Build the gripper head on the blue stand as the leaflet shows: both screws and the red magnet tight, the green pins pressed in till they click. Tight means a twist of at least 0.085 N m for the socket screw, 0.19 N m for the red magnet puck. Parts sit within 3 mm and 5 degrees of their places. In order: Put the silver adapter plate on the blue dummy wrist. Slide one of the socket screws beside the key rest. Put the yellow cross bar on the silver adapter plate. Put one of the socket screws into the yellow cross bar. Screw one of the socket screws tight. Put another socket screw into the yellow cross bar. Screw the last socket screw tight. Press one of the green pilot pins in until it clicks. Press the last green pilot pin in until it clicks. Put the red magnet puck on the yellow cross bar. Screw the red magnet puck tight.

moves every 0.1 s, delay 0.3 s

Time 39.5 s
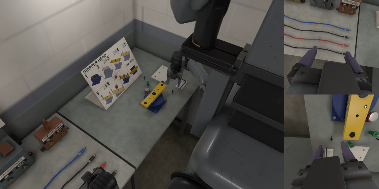C550 R554761489500600499407501536060e586691415 L445720321454583533559500581094e532703243

hold
hold
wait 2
R500500500500500500461
hold
hold
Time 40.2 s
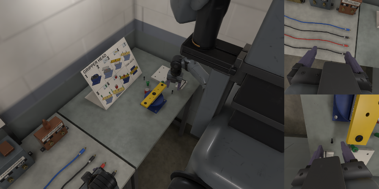C550 R553765489500600499407500536060e587691415 L445720321454583533559500581094e532703243

hold
hold
hold
hold
hold
R499505499
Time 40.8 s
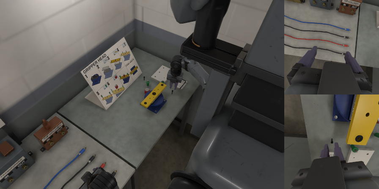C550 R553765489500600499407500536021e587691415 L445720321454583533559500581094e532703243

R498513499
R499519499
R500519500501500500500
R501514501
hold
hold
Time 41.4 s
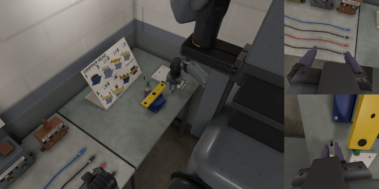C550 R553770489500600499407501536021e588690416 L445720321454583533559500581094e532703243

hold
hold
R500500499500500500479
hold
hold
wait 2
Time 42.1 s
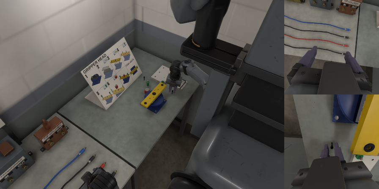C550 R553774489500600500407500536021e589690417 L445720321454583533559500581094e532703243

hold
hold
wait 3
R499490500
R499479500500498500500
R499467501499492500500
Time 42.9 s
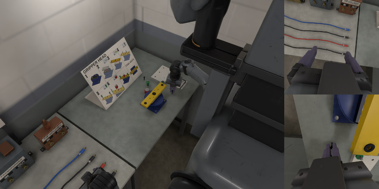C550 R553774489500600500407500536009e588690417 L445720321454583533559500581094e532703243

R499458501499485500500
R494455505500479500500e479496503
R486459507500474500500e470494504
R473471512499471500500e474485514
R463482515499470499500
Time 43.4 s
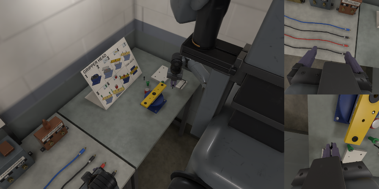C550 R552757489500600501402500520009e586690416 L445720321454583533559500581094e532703243

R461490504500471499500
R463497488500472501500
R469502470500475501500e481512481
R480501463500480500500e478524464
R490506468499488500500e485521467
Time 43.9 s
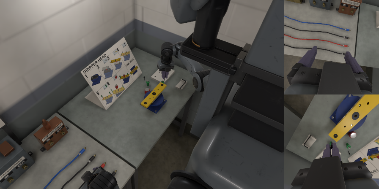C550 R535745493501600500406501466009e575682424 L445720321454582533559500581094e532703243

R496509481499495500500e496513480
R499506493
R499502498
hold
hold
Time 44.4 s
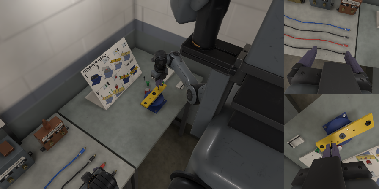C550 R527748478500600499418500443009e567690411 L445720321454583533559500581094e532703243

hold
R501502500
R501503499
R500504500e503504496
R500504500
R500503500
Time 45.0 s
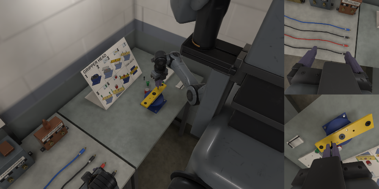C550 R527748478500600499418500443009e567691410 L445720321454583533559500581094e532703243

R500503500
R500504500
R500504499
R500503500
R500503500
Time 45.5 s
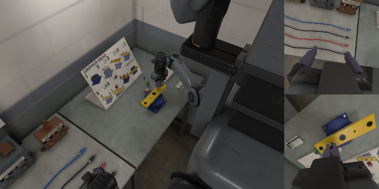C550 R527751478500600500418500443009e569692410 L445720321454583533559500581094e532703243

R500504500
R500505500
R500506500
R500506500
R500506499
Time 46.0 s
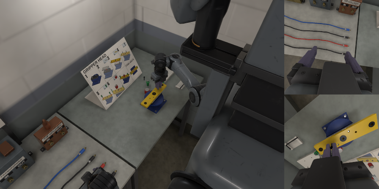C550 R527752478500600499418500443009e570692410 L445720321454583533559500581094e532703243

R500508498
R501510497
R501499498
hold
R499496501
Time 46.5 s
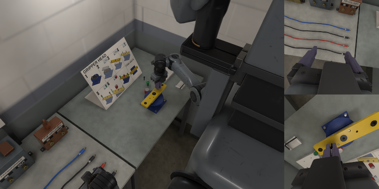C550 R527754479500600500418500443009e572691411 L445720321454582533559500581094e532703243

hold
hold
hold
hold
hold
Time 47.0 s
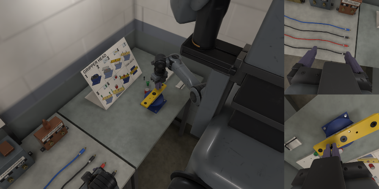C550 R527754478500600499418500443009e571691411 L445720321454583533559500581094e532703243

R500499500
R500497500
R500495500
R500494500
R500494500
R500495499
R500499499
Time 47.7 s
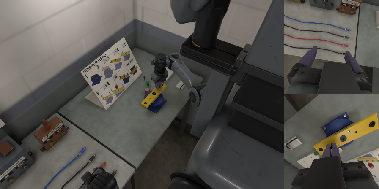C550 R527752478500600500418500443009e571692411 L445720321454583533559500581094e532703243

R500502500
R501503500
R500504500
R500505500
R500505500
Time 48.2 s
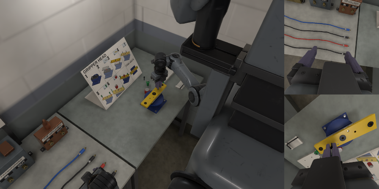C550 R527751478500600499418500443009e570692410 L445720321454583533559500581094e532703243

R500505500
R500505500
R500505500
R500505500
R500505500
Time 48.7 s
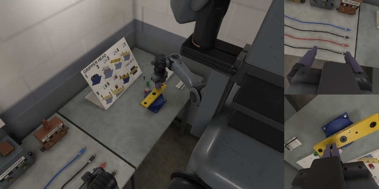C550 R527754478500600499418500443009e572691411 L445720321454583533559500581094e532703243

R500505500
R500503500
R500501500
hold
hold
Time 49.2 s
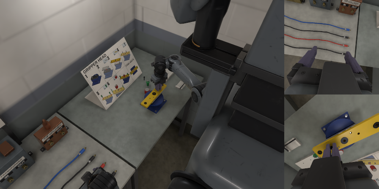C550 R527757478500600499418500443008e573691412 L445720321454583533559500581094e532703243

R499501500501522500500
R499501500501544500500
R500501500500552500500
R500501500500553500500
R500501500500553500500
R501501500500553500500
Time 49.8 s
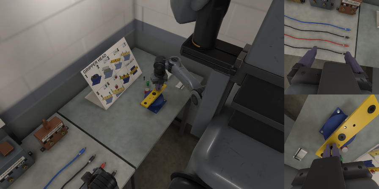C550 R527757478500600500402500482008e573693409 L445720321454583533559500581094e532703243

R501501500500552500500
R501501500500552500500
R501501500500552500500
R502501499500553500500
R502501499500552500500
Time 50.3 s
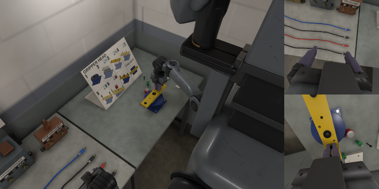C550 R527757478500600500440500580008e571697401 L445720321454583533559500581094e532703243

R502501499500552500500
R502501498499552500500
R502501498499552500500
R502501498499552499500
R502501497499552499500
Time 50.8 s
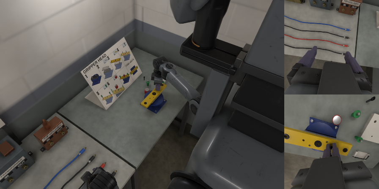C550 R527757479499600501537500593008e571698399 L445720321454582533559500581094e532703243

R502501497499552500500
R501501497499552500500e490495504
R501501497498553500500
R501501496498552500500
R500501496499552500500
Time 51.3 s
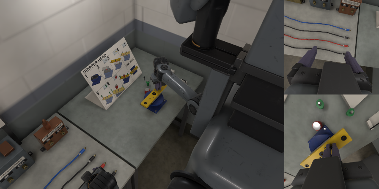C550 R527757479500600501598500519008e568697400 L445720321454582533559500581094e532703243

R500501496499553500500
R500501497499552500500
R499501497499552501500
R499501497499552501500
R499501497499552500500e483489504
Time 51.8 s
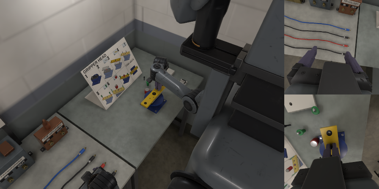C550 R527757479500600501568500427008e561693403 L445720321454582533559500581094e532703243

R499501497499552500500e490494502
R499501498499552501500e496498501
R499500498500552501500e500500500
R499500498500552500500e499499500
R499500499499552500500e500499500
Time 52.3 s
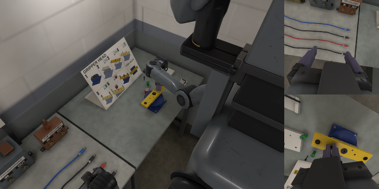C550 R527757479500600500484500401008e554689405 L445720321454583533559500581094e532703243

R499500499499551500500e500499500
R499500499500552500500e499500500
R499500500500549500500e495498501
R500500500500530500500
hold
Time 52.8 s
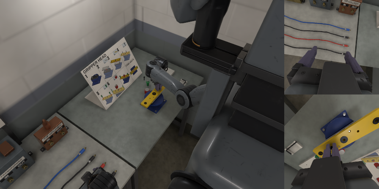C550 R527757478500600500408500460008e554688405 L445720321454583533559500581094e532703243

hold
R500500500
R500500500500500500514
R500500500500500500512
hold
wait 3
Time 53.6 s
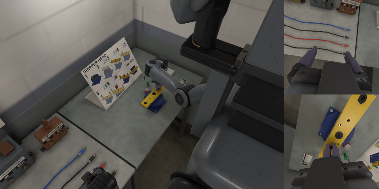C550 R527757478500600500400500496008e552687405 L445720321454583533559500581094e532703243

R500500500500496500500
R500500500500478500500
R500500500500458500500
R501501500500450500500e521513495
R501500500500449500500
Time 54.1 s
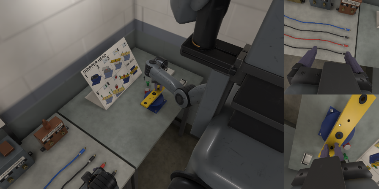C550 R527757478500600500401500489020e554688405 L445720321454583533559500581094e532703243

R500500500500448500500
R500500500500448501500
R500500500500448501500
R500500500500449501500
R500500500500449500500
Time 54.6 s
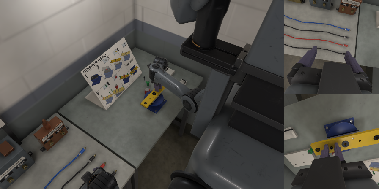C550 R527757478501600500444500417020e562693403 L445720321454583533559500581094e532703243

R500500500500449500500
R500500500500449501500
R500500500500449501500
R500500500500449500500
R500500500500449500500
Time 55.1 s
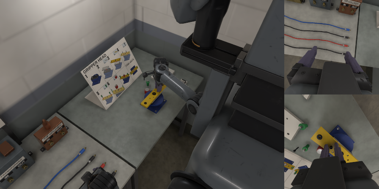C550 R527757478501600500541500409020e568697400 L445720321454583533559500581094e532703243

R500500500499449500500
R500500500499448500500
R500500501500448501500
R500500500500449501500
R500500500500449500500
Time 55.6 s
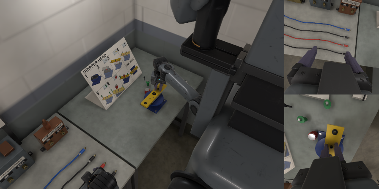C550 R527757478500600500599500484020e571698399 L445720321454583533559500581094e532703243

R500500501500449500500
R500500501500449500500
R500500500500449500500
R500500499500448500500e501493514
R500500500500449500500
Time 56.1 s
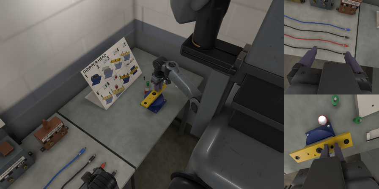C550 R527757478500600500566500575020e572697401 L445720321454583533559500581094e532703243

R500499501499449500500
R500500500499449500500
R500500500500448500500
R500500500500448500500
R500500500499449500500e504489516
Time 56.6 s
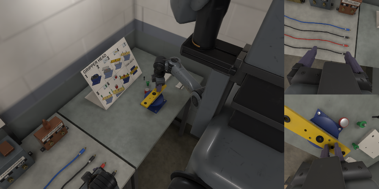C550 R527757478500600500472500596020e573693409 L445720321454583533559500581094e532703243

R500500500499449500500e502492510
R500500500499449500500e501497504
R500500500500449500500e500499501
R500500500500448501500e501500500
R500500500500452500500e500500500
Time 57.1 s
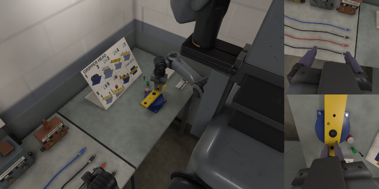C550 R527757478500600500402500519020e575688417 L445720321454583533559500581094e532703243

R500500500500471500500
R500500500500490500500
hold
hold
R500500500500501500480
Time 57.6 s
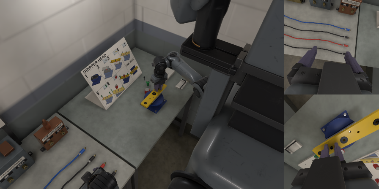C550 R527757478500600500415500447020e576688417 L445720321454583533559500581094e532703243

hold
hold
hold
hold
hold
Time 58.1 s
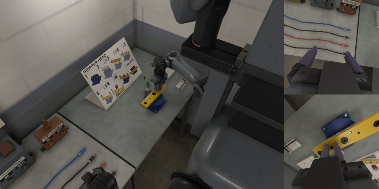C550 R527757478500600500416500446018e576687418 L445720321454583533559500581094e532703243

R500500500500503500500
R500500500500522500500e496507490
R500500500500542500500
R500500500500551500500
R500500500500552500500
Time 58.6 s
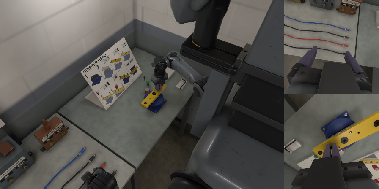C550 R527757478500600500413500451008e575689416 L445720321454583533559500581094e532703243

R500500500500552500500
R501500500500552500500
R501500500500552500500
R501500500500552500500
R501500499500553500500
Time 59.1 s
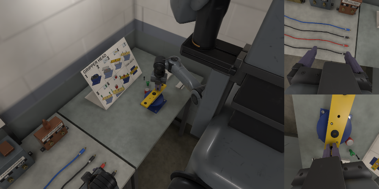C550 R527757478500600500406500535008e573693409 L445720321454583533559500581094e532703243

R501500499500552500500
R502500499500552500500
R502500499499552500500
R502500498499552500500
R502500498499552499500
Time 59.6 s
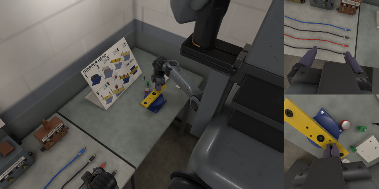C550 R527757479500600500489500599008e572697401 L445720321454583533559500581094e532703243

R502500498499552499500
R502500498499552500500
R501500497499552500500
R501500497499552499500
R501500497499552500500
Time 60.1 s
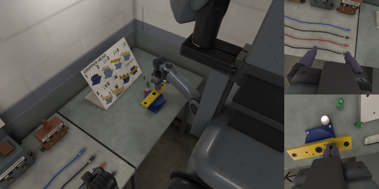C550 R527757479500600500571500570008e571698399 L445720321454582533559500581094e532703243

R501500497499552500500
R500500497499552500500
R500500497499552500500
R500500497499552500500
R500500497499552500500
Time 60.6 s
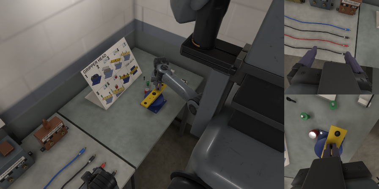C550 R527757479500600501595500468008e568697400 L445720321454583533559500581094e532703243

R499500497499552500500e483490507
R499500498499552501500
R499500498499552501500
R499500498499553500500
R499500498499552500500e484490504
